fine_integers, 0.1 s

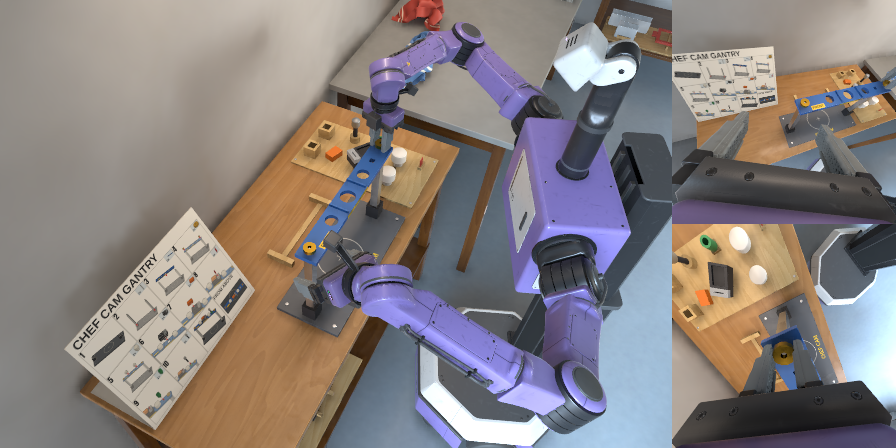R 456 -200 253, 0 0 -100, -79 61 0, 27. L 549 315 407, 51 -57 -64, -75 -67 0, 94. Camera 488 899 1269, 5 -63 -78, -100 -9 1
45602,-20030,25339,-13882,28170,9,2695,54921,31484,40746,23484,-10507,10935,9400

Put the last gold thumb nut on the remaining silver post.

45613,-20021,25129,-13875,28165,-1,4095,54961,31479,40694,23505,-10487,10935,9400
